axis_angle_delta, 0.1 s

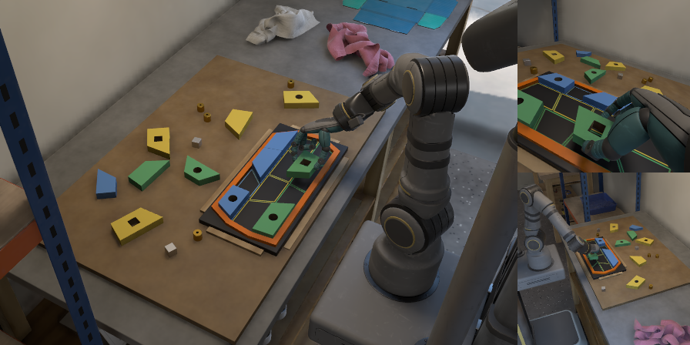R 336 -124 916, 0 53 -85, 100 0 0, 27, tips 14 12 104, 12 65 105, 5 38 52. Base. Camera -36 775 1798, 35 -64 -69, -87 -49 1

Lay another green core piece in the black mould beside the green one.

position: 0.0 0.0 0.0; gripper: 1.2; thumb: 0.1 1.1 -0.2; index: 0.2 -1.1 -0.1; middle: 0.0 0.0 0.0
base: 0.0 4.3 0.0
